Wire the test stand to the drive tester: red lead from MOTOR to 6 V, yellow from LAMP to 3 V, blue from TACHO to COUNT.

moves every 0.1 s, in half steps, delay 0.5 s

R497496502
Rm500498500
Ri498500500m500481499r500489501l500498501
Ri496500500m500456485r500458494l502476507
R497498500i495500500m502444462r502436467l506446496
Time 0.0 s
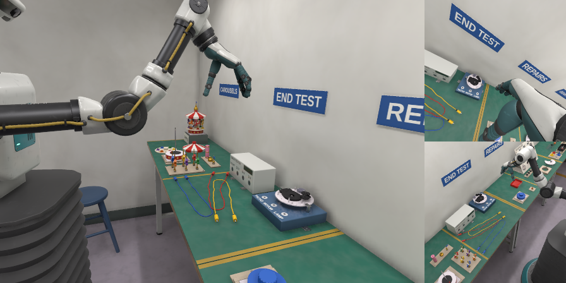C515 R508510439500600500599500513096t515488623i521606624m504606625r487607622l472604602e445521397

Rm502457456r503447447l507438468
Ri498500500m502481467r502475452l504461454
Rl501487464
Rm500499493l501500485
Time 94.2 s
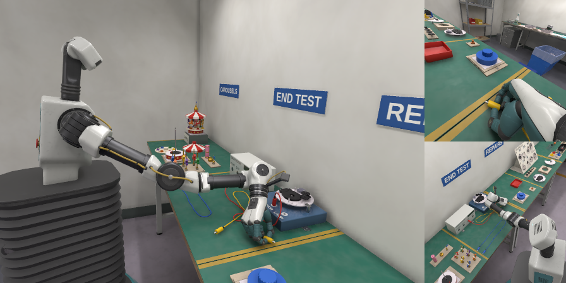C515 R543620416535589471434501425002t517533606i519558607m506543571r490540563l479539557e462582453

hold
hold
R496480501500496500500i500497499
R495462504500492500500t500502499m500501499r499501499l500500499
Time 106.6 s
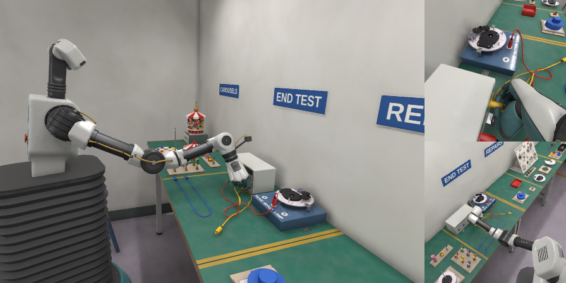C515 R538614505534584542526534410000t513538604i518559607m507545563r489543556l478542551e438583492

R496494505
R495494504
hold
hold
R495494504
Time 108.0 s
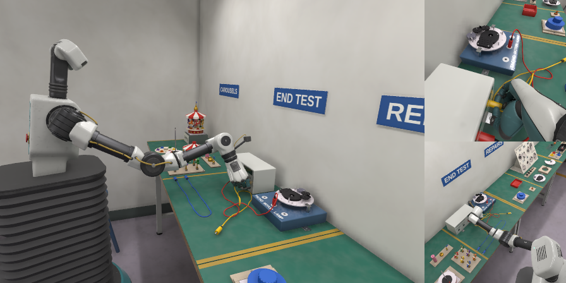C515 R538614505534584543527535410000t515537605i518559607m507545563r489543556l478542551e437585491

R475446466i500499500
R466432443494496502500t500501500r500500501
R461432425490490507500l500500502
R462442419482484513500r500500499
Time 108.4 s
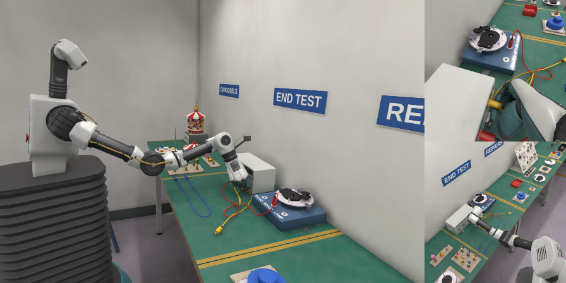C515 R538613505534584543528535410011t517529606i517566607m507545571r490540564l478540556e437585491

R467458423477480516500
R472472434472476520500
R476478439472476520500l501499501
R476482443472476520500
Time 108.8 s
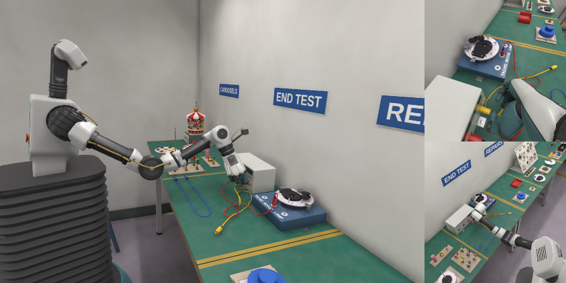C515 R533603497533585541529533410012t517527606i517566608m507543574r490540567l478540557e437587486

R476488443472476520500
R476492443472476520500
R477494440471474518500
R476498439471474518500
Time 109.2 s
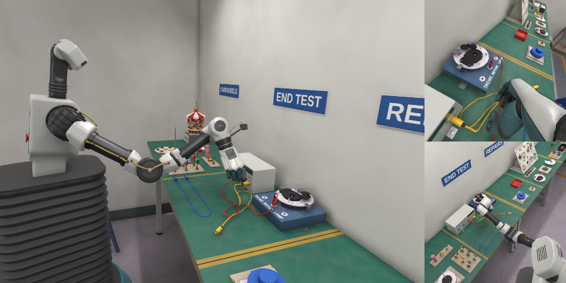C515 R527596482517593531538523410011t518528607i517566608m507543574r490540566l478540559e439586477

R475500442472476520500
R475504442472476520500
R476504443474476519500
R476508443473476517500
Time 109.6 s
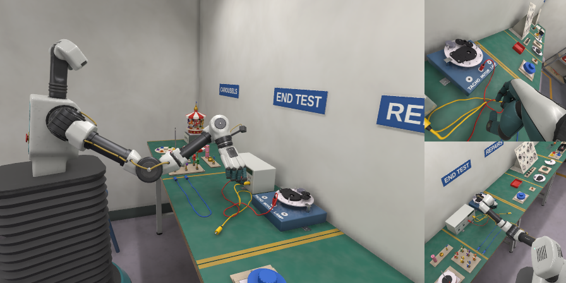C515 R522595470500599514551512415011t517528607i517566608m507543574r490540566l479539560e440585472

R477510445473476517500
R477514448471476518500
R478514449472476520500
R477518450472476520500
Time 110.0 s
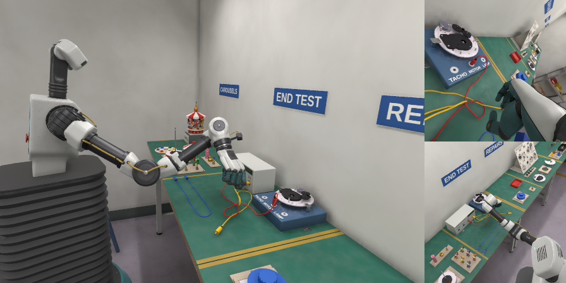C515 R517596457486599494564504423011t517528607i517566608m507543574r490540566l479539560e439586466

R478522449474476519500
R475532444473476517500
R475540442474478516500
R478544452484486512500
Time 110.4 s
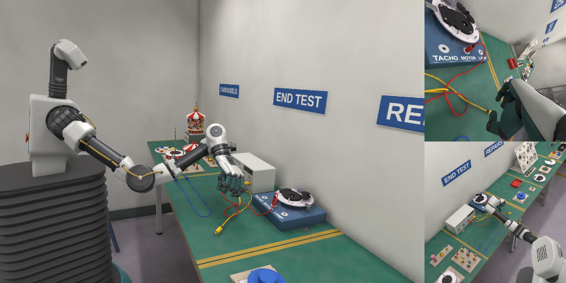C515 R513599445477593473576500435011t517528607i517566608m507543574r490540566l479539560e436589459

R484544464492494506500
R490528483
R495514494
R497500500
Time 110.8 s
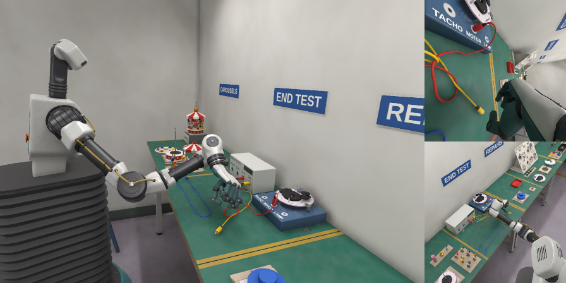C515 R508604433472583452586499448011t517528607i517566608m507543574r490540566l479539560e431593450

hold
hold
R496504501
R497516502
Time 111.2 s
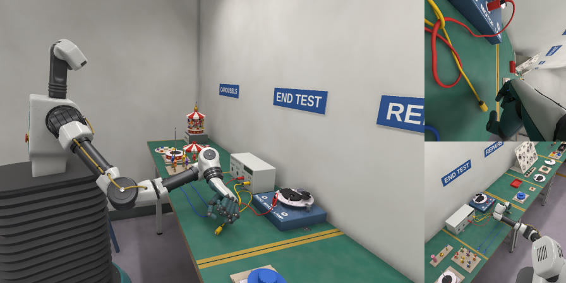C515 R506612427471579446588500452011t517528607i517566608m507543574r490540566l479539560e425595442

R497526502
R498528501500498500500
R497526500
R497520500
R497512500
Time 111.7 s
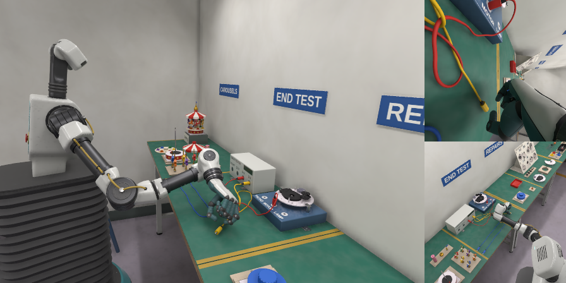C515 R506613427471579446588500452011t517528607i517566608m507543574r490540566l479539560e425595442

R498506501
hold
hold
hold
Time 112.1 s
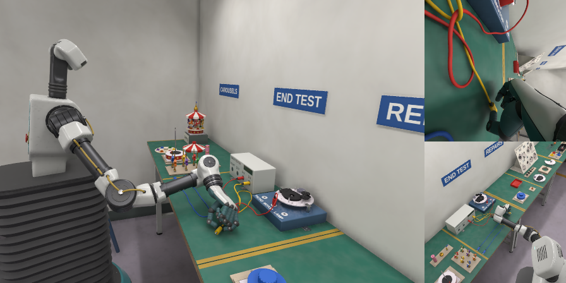C515 R506619427471579446588500453011t517528607i517566608m507543574r490540566l479539560e423597442

Rt501505500i501495500
hold
hold
R496500501i500495500
hold
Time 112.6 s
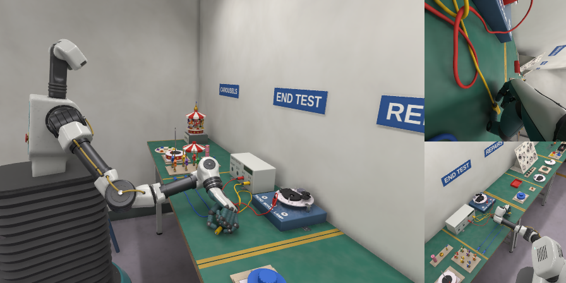C515 R506621427471579446588500453011t517528606i517566607m507543574r490540566l479539560e423598443

Rt500498500i500496500
Rt500498500i500499500
Rt500501499i500498499m500500499r500500498l500500499
Rt501503499i501497499m500500497r500500497l500500497
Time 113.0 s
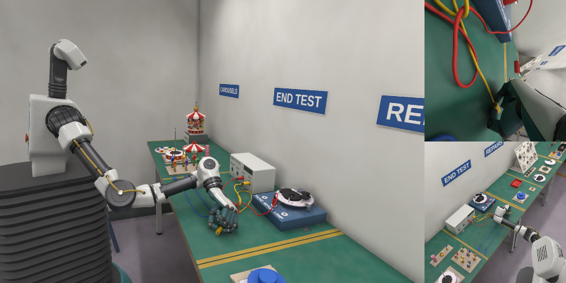C515 R506621427471579446588500453005t517532606i518562607m507543574r490540566l479539560e423598443

Rt501504499l501500497
R496494501i501496499m500500497r500500497
R496488501m500500497r500500497l501501497
R497480500t500503499m500500497
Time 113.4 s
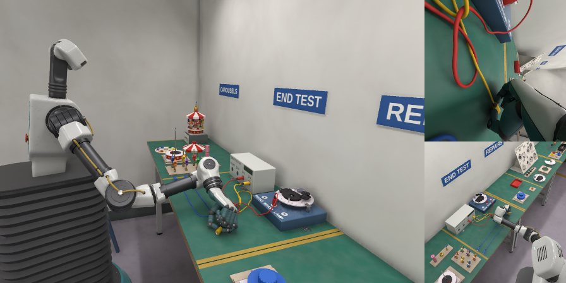C515 R506621427471579446588500453005t517531606i518559607m507543574r490540566l479539560e423598443

R497472500t500502499i500497499m500500497r500500497
R497474500i500498499r499501498l500501499
Rm500501499
R498492501r500501500
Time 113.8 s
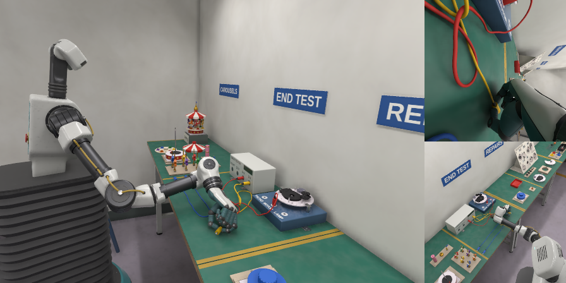C515 R506621427471579446588500453003t518533606i519558607m507543571r490540562l479539557e422598443

Rl500500501
hold
hold
R506474498504502495500i500496498
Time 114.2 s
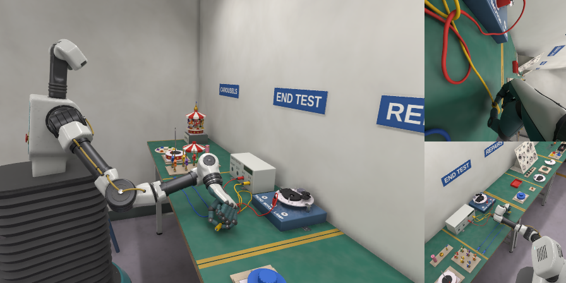C515 R506617427471579446588500453002t518533606i518558608m507543567r490541560l479540554e423597442

R518452497508502487500l500500499
R534448495515504477500t500503499i501495498m500500499r499501499
R542466497521506470500
R548478495523508466500r500501499l500500499
R549486497524508465500m500500499r500500499
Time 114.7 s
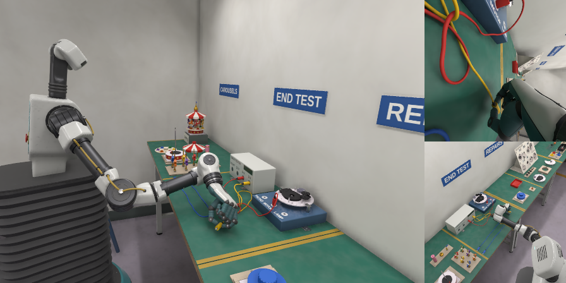C515 R506617427471579446588500453003t518534606i518559608m507544567r490541560l479541555e423597442

R549490497525508467500
R548490498525508467500
R546490499525508467500
R544492500527508469500t499503499
